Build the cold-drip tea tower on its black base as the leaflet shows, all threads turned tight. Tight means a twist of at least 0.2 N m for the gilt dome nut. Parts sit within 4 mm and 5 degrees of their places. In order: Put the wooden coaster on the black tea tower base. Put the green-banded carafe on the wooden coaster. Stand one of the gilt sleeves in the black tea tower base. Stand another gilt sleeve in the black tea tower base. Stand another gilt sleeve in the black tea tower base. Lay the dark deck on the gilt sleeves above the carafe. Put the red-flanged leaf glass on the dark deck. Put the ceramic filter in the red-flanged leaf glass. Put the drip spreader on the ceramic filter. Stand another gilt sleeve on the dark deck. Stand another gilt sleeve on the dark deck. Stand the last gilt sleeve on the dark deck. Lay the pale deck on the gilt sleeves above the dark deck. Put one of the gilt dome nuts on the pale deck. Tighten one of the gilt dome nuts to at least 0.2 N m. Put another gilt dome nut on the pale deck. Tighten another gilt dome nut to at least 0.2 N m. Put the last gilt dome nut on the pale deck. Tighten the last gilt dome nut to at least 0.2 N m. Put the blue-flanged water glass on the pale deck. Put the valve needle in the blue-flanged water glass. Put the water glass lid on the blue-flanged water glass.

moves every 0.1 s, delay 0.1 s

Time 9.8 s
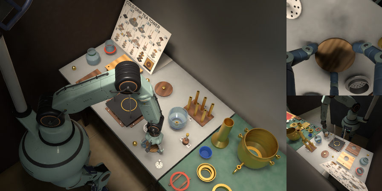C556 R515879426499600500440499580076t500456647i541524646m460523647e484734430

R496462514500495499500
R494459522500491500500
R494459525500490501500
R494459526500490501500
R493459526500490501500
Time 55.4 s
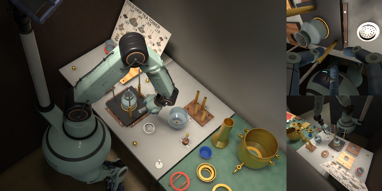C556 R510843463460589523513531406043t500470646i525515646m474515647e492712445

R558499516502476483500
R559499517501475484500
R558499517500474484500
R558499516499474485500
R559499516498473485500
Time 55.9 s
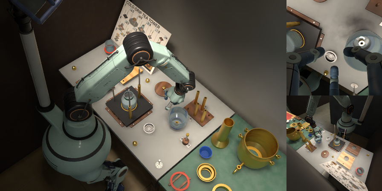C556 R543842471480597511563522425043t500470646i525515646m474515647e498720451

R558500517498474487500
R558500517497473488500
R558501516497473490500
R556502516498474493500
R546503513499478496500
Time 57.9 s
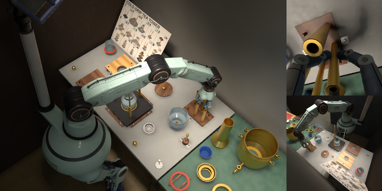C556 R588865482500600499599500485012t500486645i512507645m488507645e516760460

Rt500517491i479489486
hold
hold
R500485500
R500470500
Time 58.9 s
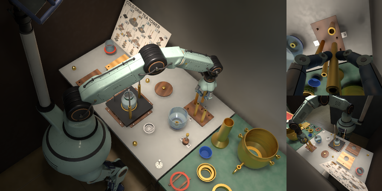C556 R581838483501600500600499490010t500487645i511505645m488507645e507736458

R459452500500492501500
R454459499500491501500i479491486
R449466498500491501500
R445471499500491501500
R442473499499490501500
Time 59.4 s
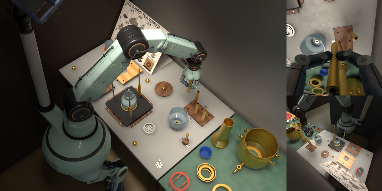C556 R555817482501600501600499506010t500487645i510506645m488507645e485709455

R442476500499489501500
R441478503500487501500
R441480505500485501500
R440481507499483502500
R441482509499481502500
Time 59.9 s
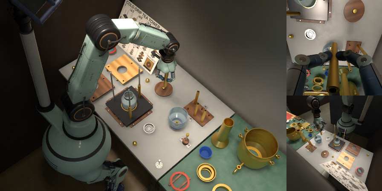C556 R523805484501600500595499532010t500487645i510506645m488507645e460694449

R441482510500480501500
R441483510500481501500
R439483510500481501500
R440483510500480501500
R440483511500480502500
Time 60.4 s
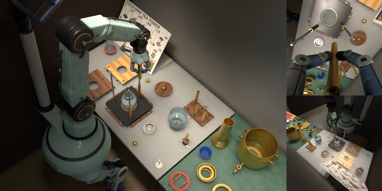C556 R490795489501600500577499564010t500487645i510506645m488507645e438687436

R441483511500481502500
R443483510500481501500i479491487m522487485
R454487508500485501500
R467491506500489502500
R482495504
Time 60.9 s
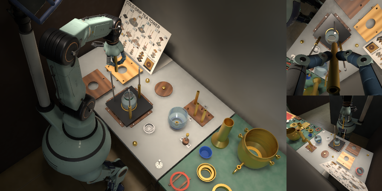C556 R464788494501600500555499584010t500487645i510506645m488507645e432687423

R495498502500498501500
hold
R500500501500500501500
hold
R500500500
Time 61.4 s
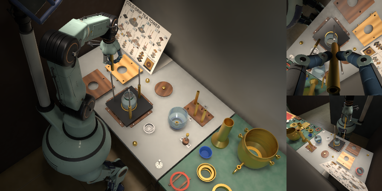C556 R462788494500600500553500585010t500487645i510506645m488507645e432687423

R498501500
R496503500
R496503500
R496503500
R495503500
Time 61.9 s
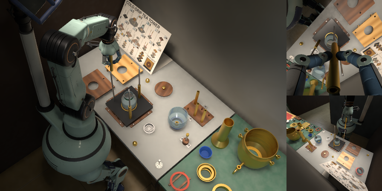C556 R461789494500600500553500585010t500487645i510506645m488507645e432687423

R495504500
R498505500i479492487
R500505500
R500505500
R500505500
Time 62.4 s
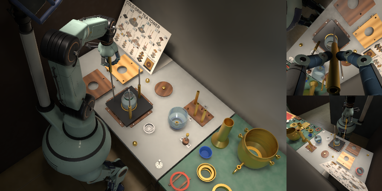C556 R460792494500600500553500585010t500487645i510507645m488507645e433687423

R501505499
R502504498
R502504498
R501505499
R500505500
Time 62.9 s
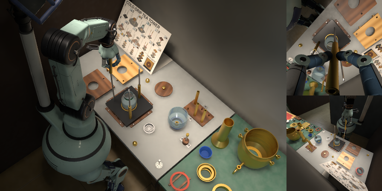C556 R460794494500600500553500585010t500488645i510507645m488507645e433687424

R500503500
hold
hold
R498511501t499514493i481493488m521488486
R496524503t499511494i483494490m518489488
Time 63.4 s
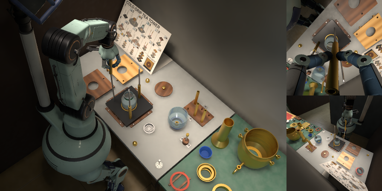C556 R460797494500600500553500585010t500488645i510507645m488507645e434686426

R497532503498500499500t499510495i485495492m517490490
R499533502495500497500t499509496i487496493m515491491
R499528502490500495500t499508496i488496494m515492491
R499522502487500493500t499508496i489497495m514493492
R499520502486500492500t499508496
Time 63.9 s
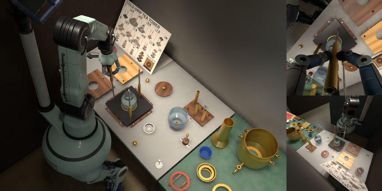C556 R459813495507599486553508584011t500487646i510507645m487507646e440689445

R498520502485500492500t499507496i490497495m513493492
R498520502485500492500t499507497i490497496m513493493
R499520502485500491500t499507497i491497496
R499521502485500491500t499507497i492498497
R499522502486500493500t499507497
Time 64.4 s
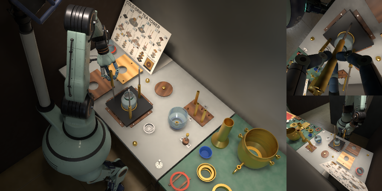C556 R459823495522589459556523580012t500486646i510507645m485507647e442698470

R499528501489500495500t499507496m515494491
R500536500493500496500
R500545499
R500551499
R500552499t499508496i495497497m514489491
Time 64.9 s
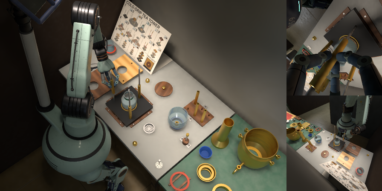C556 R458844496527582449558529577011t500486646i509508645m489510645e443714493

R500549498
R500538498t499508496i495497498m511489493
R500526498t499508496i495497498m509489493
R500513498
hold
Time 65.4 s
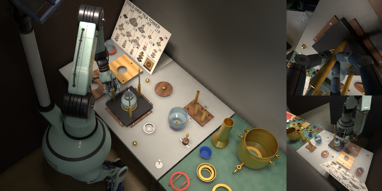C556 R458862496527582449557529577011t500486646i509507644m489510645e444727504

R500502498t499509496i496497499m509488494
hold
R500500500500500500500
Rt499509496i498498499
hold
Rt499510495m509488493
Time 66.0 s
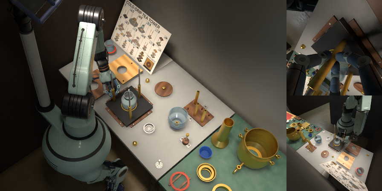C556 R458862496528582450557528577011t500485646i509507645m489509645e444727504

R500500500500500500500
Rt499509495i498498499m509487493
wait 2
Rt499509496i499499500m509489494
Rt500505498m504494497
Rt500499500i500501500m500501500
Rt500498500i502501500m498501500
Rt500496500i504503500m496502500
Rt500490500i513507501m490504501
Rt500490500i512506501m487504501
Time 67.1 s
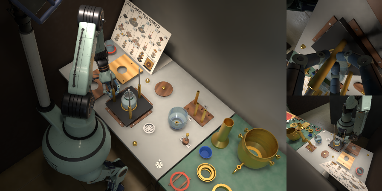C556 R458862496527582450557528577020t500480646i513509645m485511645e444727504

Rt500493500i510504501m492502501
Ri505502501
Ri503501501
hold
R500501499
R500501498
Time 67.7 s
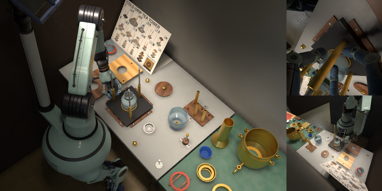C556 R458862496527582450557528577038t500473646i523514647m477513646e444727504

R498493503500500501500
R493479512
R490472518
R490472518
R494480513
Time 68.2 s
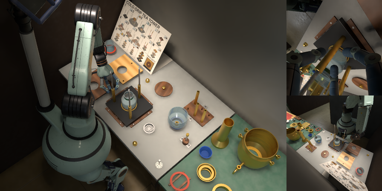C556 R455851502527582450557528577038t500473646i523514647m477513646e441720499

R497491506
hold
hold
R500500501t500498500i502501500m499501500
R497500507503499502500t500486500i512507500m488507500
R493502516506497505500t500475500i522513500m478513500
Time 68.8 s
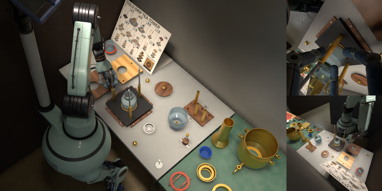C556 R454849504526583450557529577040t500472646i524514647m476514646e440719498

R485507526510495509500t500469500i527515500m473516500
R476512534513493511500t500478500
R471515541515491512500
R467518546517490513500
R467518546518490513500
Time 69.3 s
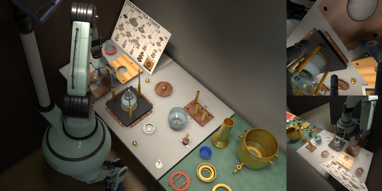C556 R442855522515595472542519589104t500440647i551530647m449530647e437720499

R468518545518490512500i501501500
R475514536515492510500
R481510526512494507500
R490505514507496504500
R496502505
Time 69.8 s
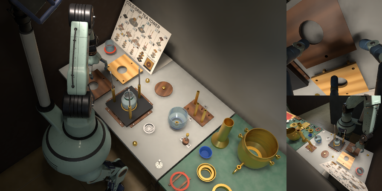C556 R428863542501600499526501596105t500439647i553530647m448531646e434724503

hold
hold
R502516497t500506500i496498500m505497500
R503531495500499500500
R502536496i496498500
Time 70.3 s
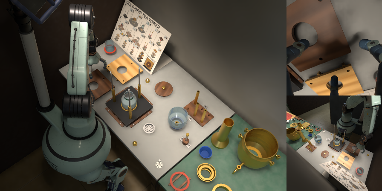C556 R428868542500600499525501597101t500442647i551530647m450529646e435729506

R501531499i496498500m505497500
R500518499i496498500m505497500
R500506499t500501500i496497500
R500500500t500502500i496497500m504497500
Rt500503500i496497500m500499500
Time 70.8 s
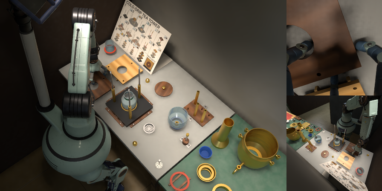C556 R429878541500600500525500597090t500445647i546527647m456526646e435735510

Rt500504500i496498500
Rt500504500i500501500
Rt500505500i501501500
Rt500501500
Rt500510499i485491498m515492498
Rt500521496i471483493m529484493
Rt500531492i462478486m538478486
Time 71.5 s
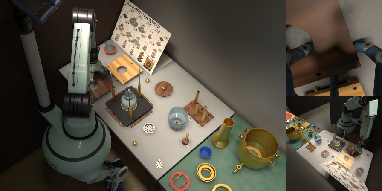C556 R429878541500600500524500597080t500451647i541524647m459525646e435735510

Ri465479487m534478488
hold
Rt500531492i468478487m531477488
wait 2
R500484500501499500500i468477488m531476488
R501465499
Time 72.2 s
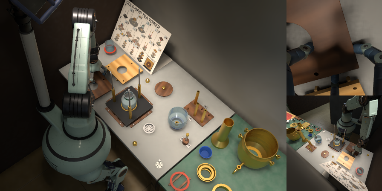C556 R429876542500600500524500597078t500451646i539525646m461525646e435733509

R502449497500496500500
R503439497499494500500t500530493i469477488m531476488
R504435497499493500500
R504435496499492500500i470476488m531475488
R503434497499492500500
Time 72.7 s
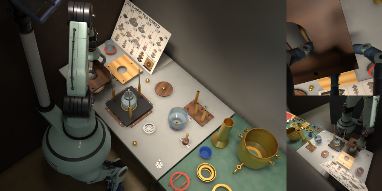C556 R430847540500600501515499599078t500451646i538524646m461524646e436715494

R503434497499492500500
R504433496499492500500
R505434494499492500500
R511439488499494500500t500531492i471476488m530475488
R518443480499496500500
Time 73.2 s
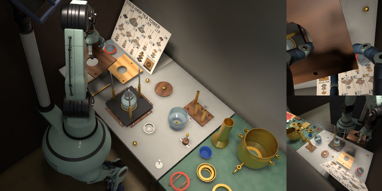C556 R434809536500600501499499600078t500450647i538524646m460523646e437695465

R527455467
R534469458498502500500
R538481452498505500500i473477489m529476488
R540490449499506499500
R538500447499508499500
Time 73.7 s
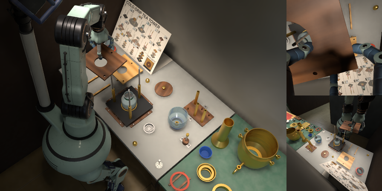C556 R452793513499600501503499600078t500449646i538523646m460522646e438687438

R537507446499510499500
R537512447498511499500
R535514449498511499500i474476489
R528512458498509499500
R520508469498507499500
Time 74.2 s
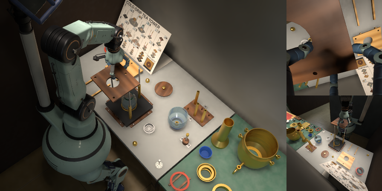C556 R470799486499600501522499598078t500449646i539522646m460522646e431686426

R512504483
hold
R501501500i475476490m528476489
hold
R501500501
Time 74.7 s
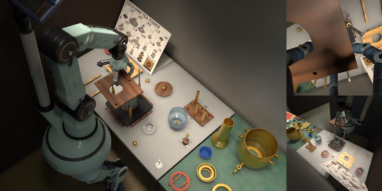C556 R473800482500600500525500597078t500448646i539522646m460522646e430686426

R505500511499499500500
R509501523
R515502535499498500500i475477490m526476489
R518502543499497500500
R517503543499497500500
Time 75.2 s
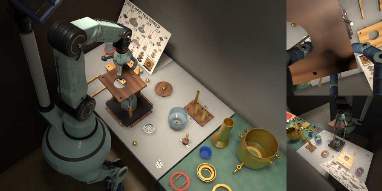C556 R479801496500600498522502598078t500448646i539521646m460521646e440688438

R515504538499497500500
R511507525
R506511513
R502510505i476477490m526475489
R500506501
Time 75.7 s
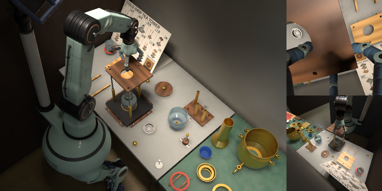C556 R484806508500600498519502598078t500448646i539521646m460521646e447691451

R500504499
R500505499
Ri477477491m525475489
R500501500
hold
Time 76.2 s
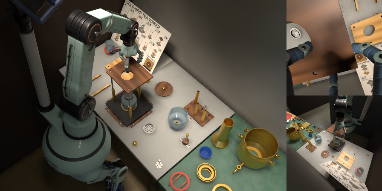C556 R484808508500600498519502598078t500448646i539521646m460521646e448691452

hold
R500501500
R500502500
R500503500
R500505500i478477491m524474489
R500506500
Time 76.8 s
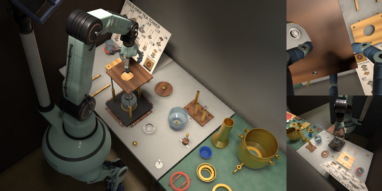C556 R484809508500600498519502598078t500448646i539521646m460521646e448692452

R500506500
R500504500
hold
Ri479477491
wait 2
R501499500
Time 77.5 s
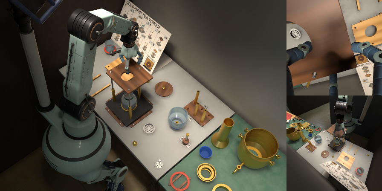C556 R484811508500600496519504598079t500448646i540520646m460521646e449692454

R501498500
R500498500
R499499501
R498500501
R498500500
